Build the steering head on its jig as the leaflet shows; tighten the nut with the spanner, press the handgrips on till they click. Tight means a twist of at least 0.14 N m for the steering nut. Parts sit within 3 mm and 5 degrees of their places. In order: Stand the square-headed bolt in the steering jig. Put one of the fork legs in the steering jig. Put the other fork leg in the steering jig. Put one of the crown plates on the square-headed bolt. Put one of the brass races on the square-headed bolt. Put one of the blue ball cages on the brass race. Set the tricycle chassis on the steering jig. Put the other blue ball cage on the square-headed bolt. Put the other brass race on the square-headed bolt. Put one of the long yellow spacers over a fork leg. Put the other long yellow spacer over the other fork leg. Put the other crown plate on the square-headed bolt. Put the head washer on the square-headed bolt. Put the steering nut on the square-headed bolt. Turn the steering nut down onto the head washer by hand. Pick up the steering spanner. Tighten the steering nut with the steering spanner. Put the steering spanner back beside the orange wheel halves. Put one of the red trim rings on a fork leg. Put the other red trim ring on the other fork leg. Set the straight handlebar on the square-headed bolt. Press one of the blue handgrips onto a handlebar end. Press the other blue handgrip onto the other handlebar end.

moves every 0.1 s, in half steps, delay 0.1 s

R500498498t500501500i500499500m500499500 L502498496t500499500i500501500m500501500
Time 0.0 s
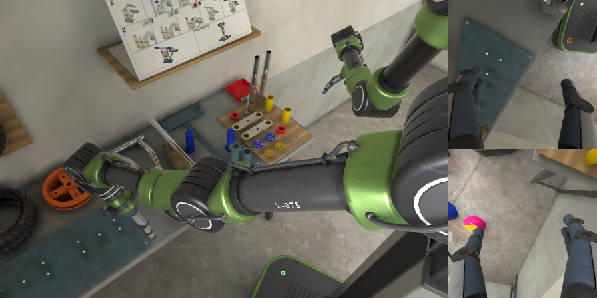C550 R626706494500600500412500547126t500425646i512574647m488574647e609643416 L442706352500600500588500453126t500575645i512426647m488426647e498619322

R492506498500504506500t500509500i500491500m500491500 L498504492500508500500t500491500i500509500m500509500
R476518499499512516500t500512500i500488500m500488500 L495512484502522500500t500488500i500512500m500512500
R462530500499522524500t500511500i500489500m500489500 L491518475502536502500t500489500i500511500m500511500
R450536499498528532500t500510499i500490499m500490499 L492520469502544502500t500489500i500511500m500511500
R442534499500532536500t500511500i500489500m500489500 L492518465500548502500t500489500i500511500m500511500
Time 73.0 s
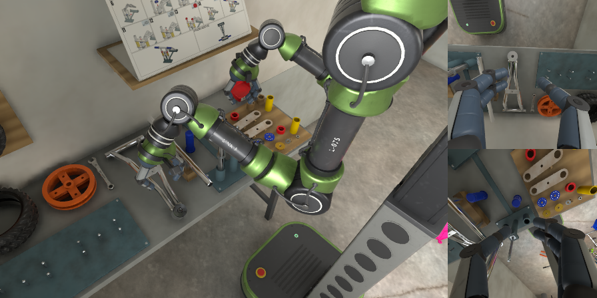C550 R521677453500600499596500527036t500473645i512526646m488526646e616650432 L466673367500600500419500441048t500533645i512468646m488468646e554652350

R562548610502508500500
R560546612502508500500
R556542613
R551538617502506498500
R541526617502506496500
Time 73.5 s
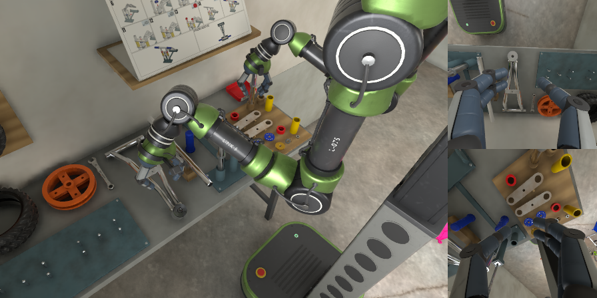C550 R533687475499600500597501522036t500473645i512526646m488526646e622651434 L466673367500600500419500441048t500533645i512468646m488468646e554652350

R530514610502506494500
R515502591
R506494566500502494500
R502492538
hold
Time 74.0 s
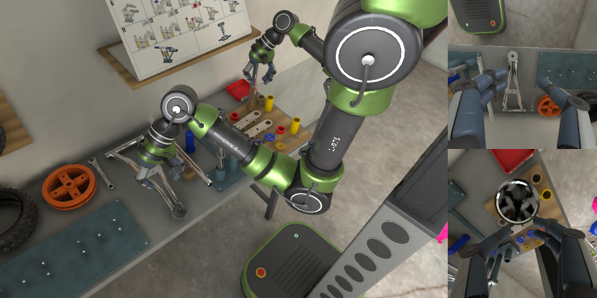C550 R539691496502600500598498519036t500473645i512526646m488526646e617649441 L466673367500600499419500441048t500533645i512468646m488468646e554652350

hold
hold
hold
hold
hold
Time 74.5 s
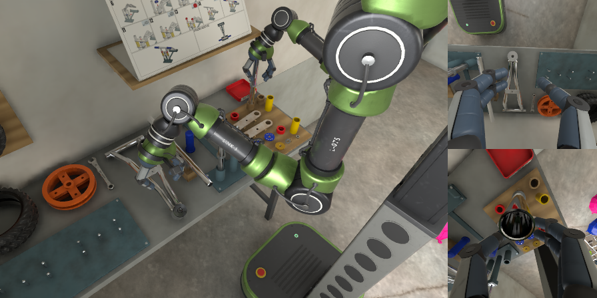C550 R539690498504600500598496519036t500473645i512526647m488526646e616649443 L466673367500600499419500441048t500533645i512468646m488468646e555652350

hold
R498500498
hold
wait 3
R499498514t500502500i500498500m500499500
R494496530502500502500t500505499i500496499m500496499
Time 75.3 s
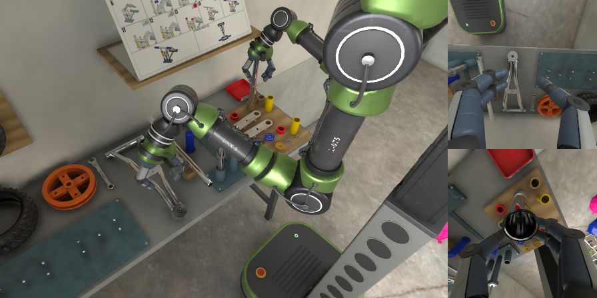C550 R538690498504600500598496519036t500473645i512526646m488526646e616649443 L466673367500600499419500441048t500533645i512468646m488468646e555652350

R492496542t500502500i500498500m500499500
R491496544t500505499i500496499m500496499
R494498542t500503501i500496501m500497501
R496498536t500503501
R497498524t500503501i500496501m500497501
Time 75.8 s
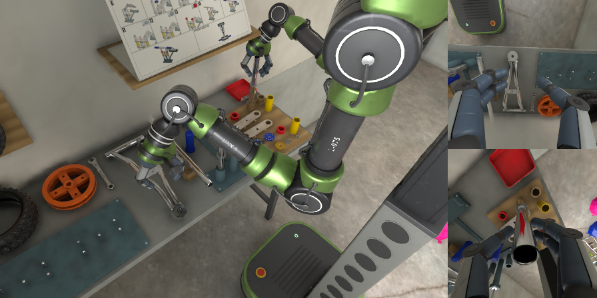C550 R537690505503600501598497519026t500478645i512521646m488522646e612647447 L466673367500600499419500441048t500533645i512468646m488468646e555652350

R499498512t500505500i500495500m500495500
Rt500505500i500494500m500495500
Rt500505500i500494500m500495500
Rt500505500i500494500m500495500
Rt500500499i500499500m500494500
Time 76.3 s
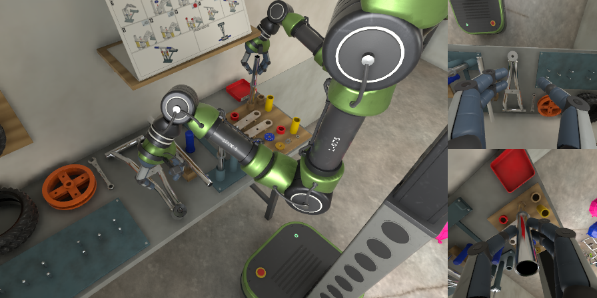C550 R536690509503600501598497519015t500483646i512515647m488516647e611646450 L466673367500600499419500441048t500533645i512468646m488468646e555652350

Rt500505498i500495498m500496499
Rt500510495i500492496m500494497
Rt500513495i500491496m500493496
R502496498t500510496i500493497m500494497
R502484498
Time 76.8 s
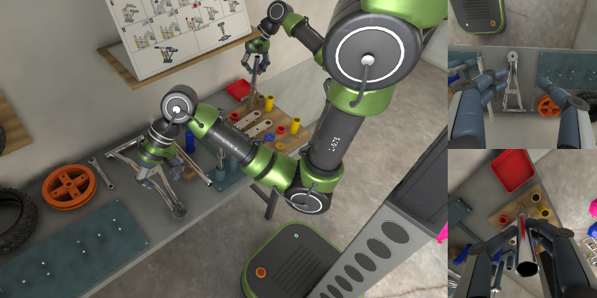C550 R536690509503600501598497519012t500485645i512513647m488515646e611646450 L466673367500600499419500441048t500533645i512468646m488468646e555652350

R502470498
R502460498
R502454498m500493497
R502458498t500511496i500492497m500492497
R502466500t500512495i500491496m500491496
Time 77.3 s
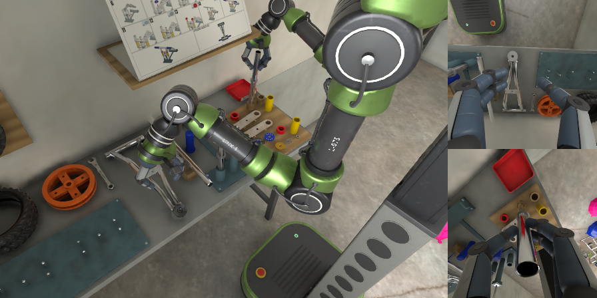C550 R536684509503600501598497519012t500485645i512513647m488515646e611646450 L466673367500600499419500441048t500533645i512468646m488468646e555652350

R502480498t500513495
R502488498
Rm500490497
hold
hold
